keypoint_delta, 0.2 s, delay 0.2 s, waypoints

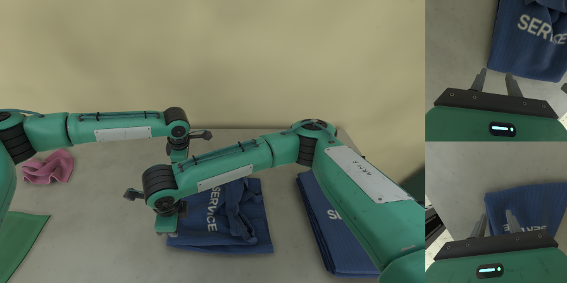R -109 561 210, 0 100 0, 0 0 100, 45. L -104 561 415, 0 100 0, -1 0 -100, 45. Base. Head 0 46. Camera 1475, 0 72 69, 100 0 0

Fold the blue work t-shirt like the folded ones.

R485540496500500503500500493 L490540495500500505500500495 B500500500
